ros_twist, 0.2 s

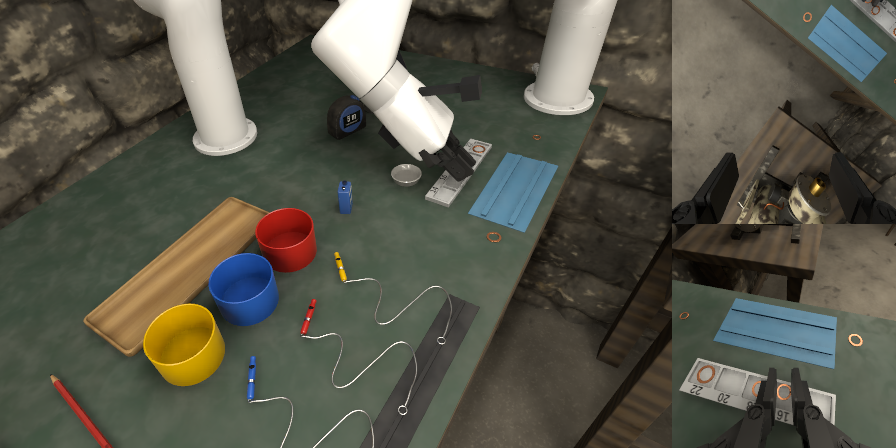R 280 66 44, 30 65 -70, 91 -42 0, 15. L 453 324 229, 6 -15 -99, -100 2 -7, 89. Camera 834 -130 470, -72 0 -69, 8 99 -9

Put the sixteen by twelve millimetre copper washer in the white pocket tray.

right_twist: {linear: {x: 0.004, y: -0.001, z: -0.003}, angular: {x: 0.00, y: 0.00, z: 0.00}}
right_gripper: {position: 0.012}
left_twist: {linear: {x: 0.000, y: 0.000, z: 0.000}, angular: {x: 0.00, y: 0.00, z: 0.00}}
left_gripper: {position: 0.089}
